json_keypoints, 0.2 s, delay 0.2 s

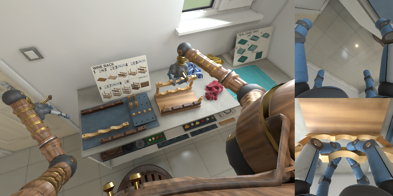R 677 -434 165, -1 -1 -100, 73 68 -1, 31, tips 0 -26 177, 25 -1 177, -1 25 177, -25 1 177. L 638 479 125, 0 0 -100, 0 -100 0, 195, tips 0 110 179, 110 0 179, 0 -110 179, -110 0 179. Base. Head -18 56. Camera 105 -23 941, 53 -17 -83, -30 -95 0
{"right": {"points": [677.7, -433.1, 284.6, 658.2, -451.4, 164.8, 695.6, -416.8, 164.3], "thumb": [0.0, -25.6, 177.1], "index": [24.5, -0.8, 177.3], "middle": [-0.9, 24.9, 177.1], "ring": [-24.6, 0.7, 177.5]}, "left": {"points": [638.4, 479.0, 245.0, 638.1, 371.4, 124.8, 638.2, 586.8, 125.1], "thumb": [0.0, 109.8, 178.8], "index": [109.7, 0.0, 178.9], "middle": [0.0, -109.7, 178.8], "ring": [-109.8, 0.0, 178.8]}, "base": [0.0, 0.0, 0.000], "head": [-0.307, 0.979]}

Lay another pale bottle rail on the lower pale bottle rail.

{"right": {"points": [675.8, -432.2, 275.4, 661.7, -445.5, 155.6, 688.2, -421.0, 155.2], "thumb": [-1.0, -17.0, 172.5], "index": [14.5, 6.9, 172.3], "middle": [7.9, 15.6, 172.1], "ring": [-14.6, -7.7, 172.5]}, "left": {"points": [638.2, 478.8, 245.2, 638.0, 371.2, 125.1, 638.1, 586.6, 125.3]}, "base": [-0.1, 0.0, 0.000]}
